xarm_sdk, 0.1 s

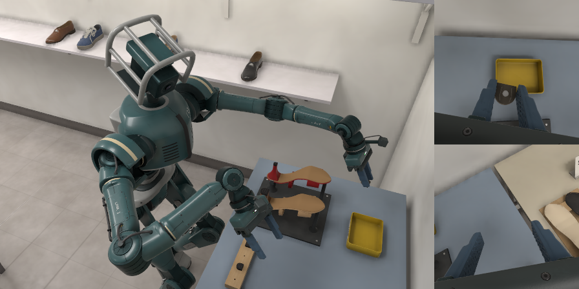R 550 -205 258, 65 -13 -75, -19 -98 0, 70. L 727 227 207, 51 -4 -86, -9 -100 0, 29. Base. Camera 707 -742 1046, -39 67 -63, 87 50 -1
right.set_servo_cartesian([549.5, -205.4, 258.4, -179.8, -41.8, -11.2])
right.set_gripper_position(539)
left.set_servo_cartesian([727.3, 226.6, 207.5, -179.7, -30.7, -5.5])
left.set_gripper_position(222)
base.move(0.0, 0.0, 0.0)

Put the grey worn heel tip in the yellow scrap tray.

right.set_servo_cartesian([548.3, -205.3, 259.2, -179.7, -41.9, -11.3])
left.set_servo_cartesian([725.9, 226.9, 208.6, -179.7, -30.9, -5.5])
left.set_gripper_position(6)
base.move(33.1, -4.6, -2.6)
